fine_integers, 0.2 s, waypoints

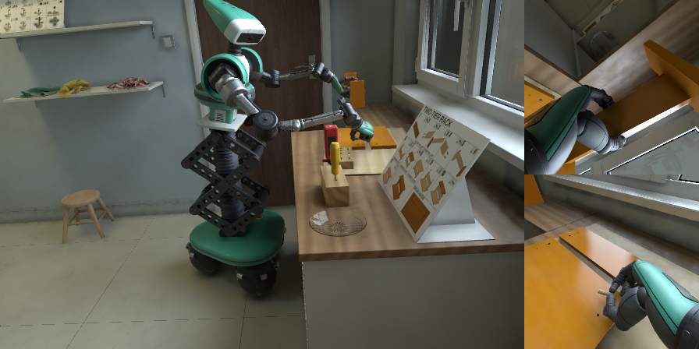R 619 -133 782, -20 47 -86, 91 41 1, 0, tips 18 36 106, 19 54 108, 7 44 67, -10 41 60, -22 40 55. L 635 338 944, 99 15 1, -1 -2 100, 54, tips 15 -12 125, 24 -81 126, 7 -81 126, -10 -43 56, -22 -42 51. Base. Camera 501 -1820 1291, -18 92 -36, 98 16 -9
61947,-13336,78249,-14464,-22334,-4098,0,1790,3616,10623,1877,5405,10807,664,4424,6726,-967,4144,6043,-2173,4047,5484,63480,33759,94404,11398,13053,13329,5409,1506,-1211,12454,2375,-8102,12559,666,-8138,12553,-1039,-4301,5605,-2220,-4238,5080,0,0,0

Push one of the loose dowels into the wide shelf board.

62054,-13373,78699,-14488,-24082,-3587,27,1788,3818,10525,1879,5201,10695,661,4437,6742,-968,4147,6047,-2154,4045,5492,63429,33743,94520,11400,13049,13334,3903,1745,-4129,11924,2257,-6314,12247,580,-6438,12088,-1072,-4247,5587,-2169,-4195,5111,9,-1,-4
